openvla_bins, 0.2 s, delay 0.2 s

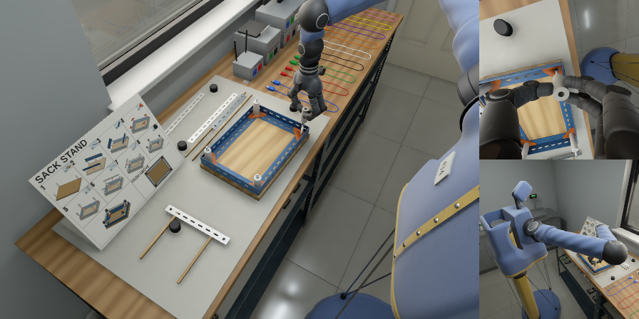R 236 -167 1229, 7 68 73, 62 54 -57, 13, tips 0 -19 158, 15 15 160, -15 16 160. Base. Camera 987, -2 -64 -77

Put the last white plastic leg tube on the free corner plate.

128 140 144 128 128 128 0 128 128 128 128 128 128 128 128 128 128 128 128
